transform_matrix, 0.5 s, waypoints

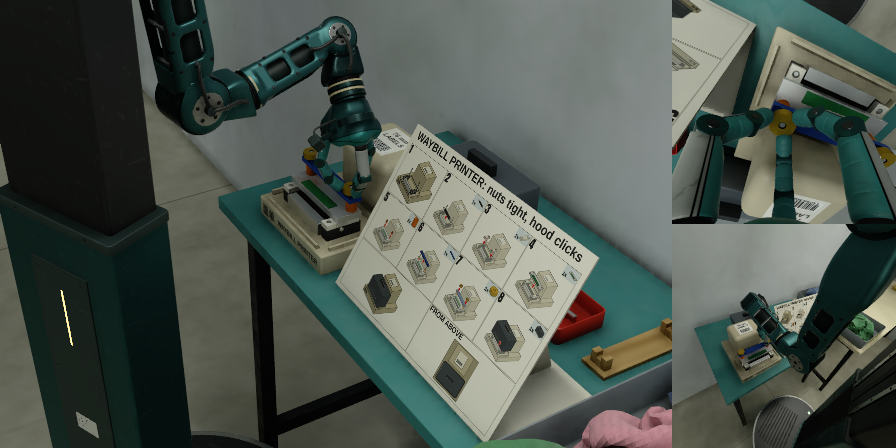R 325 -145 134, 1 -1 -100, 52 86 0, 23, tips 0 -21 151, 16 9 151, -17 10 152. Base. Camera -842 -956 994, 68 49 -55, 59 -81 0
matrix: -0.857 0.515 0.011 0.325 0.515 0.857 -0.006 -0.145 -0.013 0.000 -1.000 0.134; gripper: 0.023; thumb: 0.000 -0.021 0.151; index: 0.016 0.009 0.151; middle: -0.017 0.010 0.152
base: 0.000 0.000 0.000

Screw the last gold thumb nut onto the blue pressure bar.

matrix: -0.967 -0.255 -0.002 0.325 -0.255 0.967 0.000 -0.145 0.002 0.001 -1.000 0.134; gripper: 0.027; thumb: 0.000 -0.022 0.151; index: 0.018 0.010 0.151; middle: -0.019 0.011 0.152
